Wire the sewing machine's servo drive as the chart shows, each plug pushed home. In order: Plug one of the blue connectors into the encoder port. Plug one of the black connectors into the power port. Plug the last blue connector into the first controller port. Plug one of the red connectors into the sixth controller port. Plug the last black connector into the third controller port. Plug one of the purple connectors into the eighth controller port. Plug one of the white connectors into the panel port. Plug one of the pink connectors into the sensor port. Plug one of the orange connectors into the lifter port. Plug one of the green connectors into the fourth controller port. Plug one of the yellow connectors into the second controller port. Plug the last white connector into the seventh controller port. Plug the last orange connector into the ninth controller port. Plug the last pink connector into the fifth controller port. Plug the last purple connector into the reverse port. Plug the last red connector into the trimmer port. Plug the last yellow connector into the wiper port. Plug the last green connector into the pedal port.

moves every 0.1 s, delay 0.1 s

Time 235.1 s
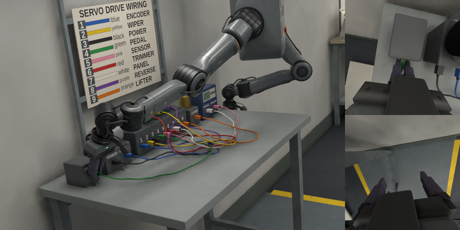C515 R553687819491600504555501584094e644611800 L420635596466591524557500582013e506576639

L501499500
L503494498
L506489496
L506488495
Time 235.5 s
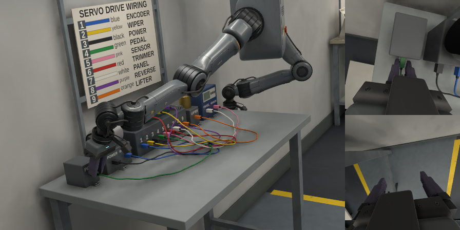C515 R553687819491600504555501584094e644611800 L421634595466591524557500582019e506576639

L505490496
L503493498
L501498500
hold
